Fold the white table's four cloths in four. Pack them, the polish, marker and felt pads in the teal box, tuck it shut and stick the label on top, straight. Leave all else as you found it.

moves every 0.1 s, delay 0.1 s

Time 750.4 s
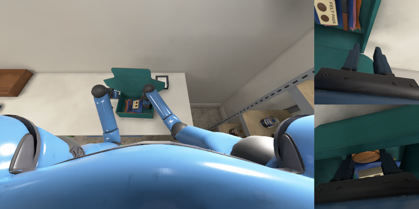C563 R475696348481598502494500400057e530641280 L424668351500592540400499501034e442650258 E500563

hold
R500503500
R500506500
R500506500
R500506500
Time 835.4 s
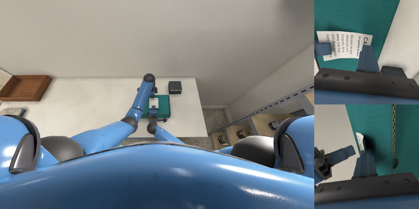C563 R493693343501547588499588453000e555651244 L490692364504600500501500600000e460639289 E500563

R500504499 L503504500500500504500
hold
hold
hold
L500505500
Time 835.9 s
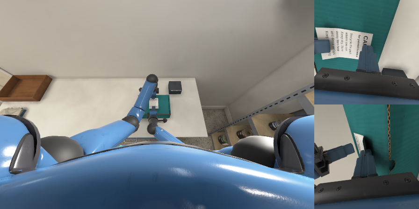C563 R493695343501547588499588453000e555651244 L492693364500600500501500600000e462638290 E500563

L500509500
L500509500
L500507500
L500506500
L500504500
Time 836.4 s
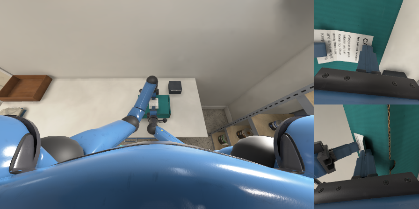C563 R493695343501547588499588453000e555651244 L492697364500600500501500600000e462638290 E500563

L500503500
L500504499
hold
hold
R500499500500500500508
R500499500500500500514
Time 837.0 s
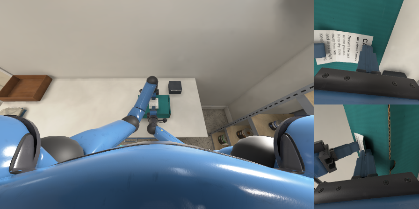C563 R493695343501547588500589453000e554651244 L492698364500600501501499600000e462638290 E500563

R500498500
hold
R500499500
R500499500
R500499499
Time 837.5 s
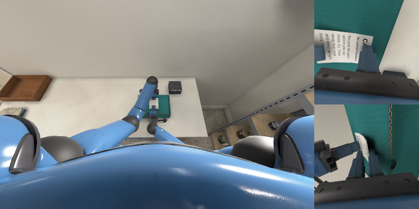C563 R493694343501546589500589454015e555651244 L492698365500600501501499600000e462638290 E500563

R500500498
R500500495
R500500493
R500500491
R500500489
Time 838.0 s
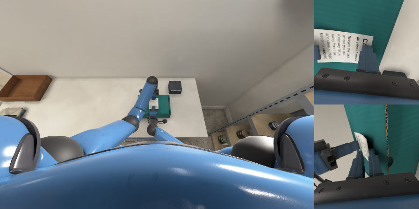C563 R493694341501547589500589453015e556651243 L492698365500600501501499600000e462638290 E500563

R500500486
R501500486
R500500491
hold
hold
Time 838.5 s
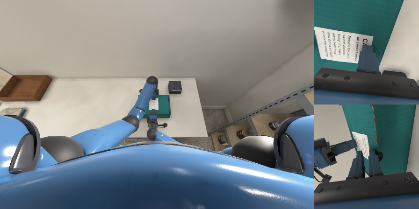C563 R493694334501546589500589454015e559651242 L492698365500600501501499600000e462638290 E500563

hold
hold
R501499494498493500497
R502498487496487499496
R501499485496485499500
R499500487497485500496
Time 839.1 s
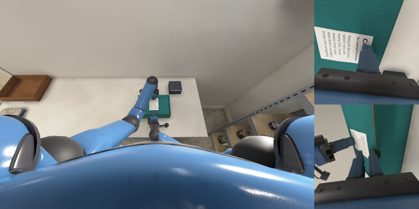C563 R493693331493549587505587451012e564650239 L492698364500600501501499600000e462638290 E500563

R496503487497486500500
R494506487497487499500
R494510489498488499500
R495514492498488500500
R497519496498490500500
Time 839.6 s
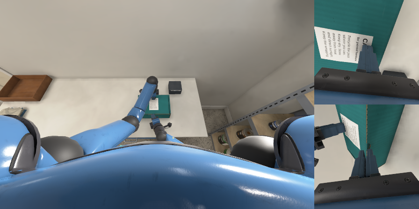C563 R491696324472554579519584450007e571648232 L492698365500600501501499600000e462638290 E500563

R499521500498493499497
R500522503498493499500
R500519505498493500500
R500513506
R500507506
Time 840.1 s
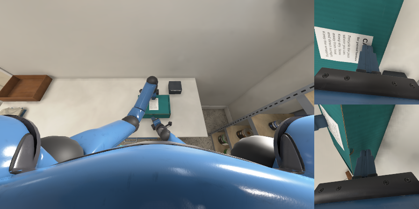C563 R490707324460557572528582450000e569648230 L492698365500600501501499600000e462638290 E500563

hold
hold
hold
L500503496
L500503492
L500503489
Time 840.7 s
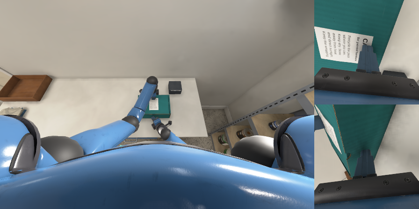C563 R490709325460557571528582450000e568649231 L492698364500600501501499600000e462639289 E500563

L500503488
L500502488
L500502488
L500502489
L500502490
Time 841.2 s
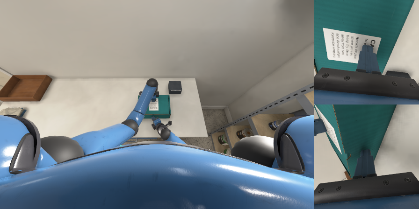C563 R490709325460557571528582450000e568649231 L492698359500600501500499600000e461641285 E500563

L500502490
R500500501 L500502489
L500502489
L500502490
L500502493
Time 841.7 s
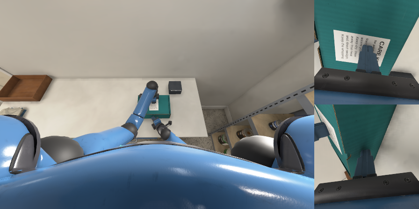C563 R490709325460557571528582450000e568649231 L492698354500600501500499600000e460643280 E500563

hold
hold
L500502494
L500503491
L500503489
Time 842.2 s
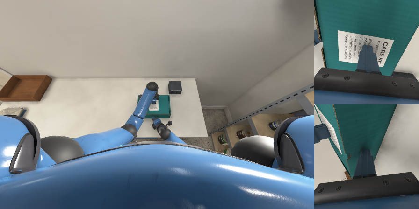C563 R490709325460557571528582450000e568649231 L492698352500600501500499600000e459644279 E500563

L500503487
L500503487
L500502488
L500502488
L500502488
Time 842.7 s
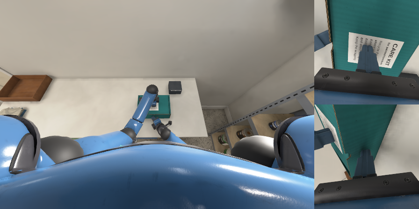C563 R490709325460557571528582450000e568649231 L492699347500600501500499600000e458646274 E500563

L500502488
L500502488
L500502489
L500502490
L500501491
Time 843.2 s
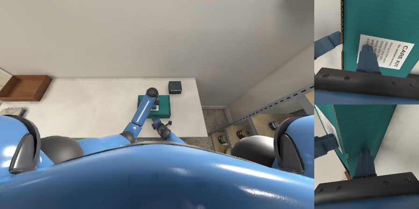C563 R490709325460557571528582450000e568649231 L492699341500600501500499600000e456647269 E500563

L500501491
L500501493
L500501494
hold
hold
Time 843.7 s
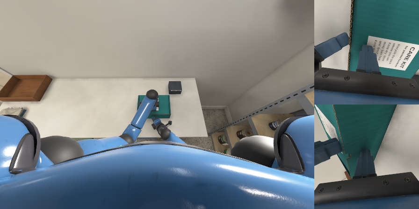C563 R490709325460557571528582450000e568649231 L492699338500600501500499600000e455648267 E500563

hold
L500502500
hold
L500503501
L500504501
hold
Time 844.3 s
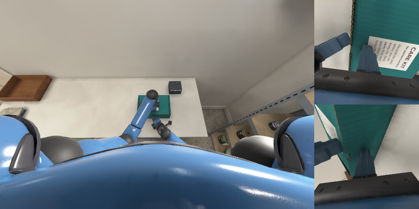C563 R490709326460557571528582450000e568649231 L492699338500600501501499600000e455648267 E500563

hold
L499497504
L499491508
L497490516
L494494522
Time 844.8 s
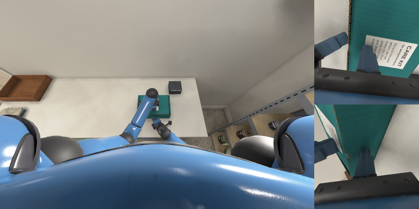C563 R490709325460557571528582450000e567649231 L492697340500600500501500600000e456648268 E500563

L491497529
L491498534
L492499535
L494500532
L497502526
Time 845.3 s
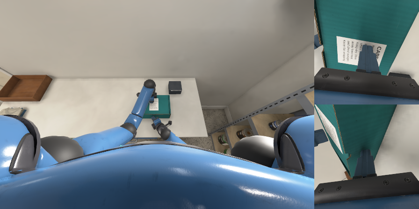C563 R490709325460557571528582450000e568649231 L487696357500600500501500600000e459643281 E500563

L499505519
L500506510
L500505502
L500504496
L500503493
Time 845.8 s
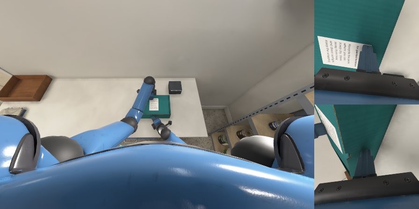C563 R490709325460557571528582450000e568649231 L487698364500600500501500600000e460639288 E500563

L500504489
L500504486
L500504483
L500504481
L500504481
